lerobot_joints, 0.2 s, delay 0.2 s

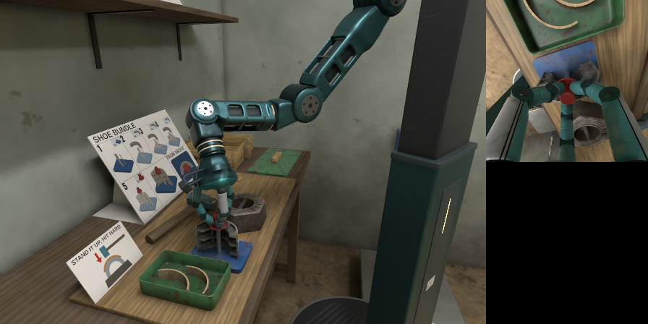R joints -75 36 60 40 -95 93, 135 494 120, 0 0 -100, 97 -23 0, 13, tips 0 -12 151, 12 7 151, -16 9 152. Torso joints 781. Base. Camera -413 839 501, 74 -58 -35, -62 -79 -2
{"j1.pos": -75.4, "j2.pos": 35.9, "j3.pos": 60.0, "j4.pos": 40.1, "j5.pos": -95.1, "j6.pos": 93.0, "grip.pos": 9, "thumb_x.pos": 0.0, "thumb_y.pos": -12.4, "thumb_z.pos": 150.9, "index_x.pos": 11.9, "index_y.pos": 6.9, "index_z.pos": 151.4, "middle_x.pos": -15.8, "middle_y.pos": 9.1, "middle_z.pos": 151.6, "t1.pos": 780.8, "forward.pos": 0.0, "left.pos": 0.0, "turn_left.pos": 0.0}

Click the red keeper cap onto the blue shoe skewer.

{"j1.pos": -75.4, "j2.pos": 35.9, "j3.pos": 59.8, "j4.pos": 40.1, "j5.pos": -95.1, "j6.pos": 93.0, "grip.pos": 10, "thumb_x.pos": 0.0, "thumb_y.pos": -14.2, "thumb_z.pos": 151.2, "index_x.pos": 13.0, "index_y.pos": 6.9, "index_z.pos": 151.5, "middle_x.pos": -17.1, "middle_y.pos": 9.3, "middle_z.pos": 152.0, "t1.pos": 780.7, "forward.pos": -0.2, "left.pos": 0.0, "turn_left.pos": 0.0}
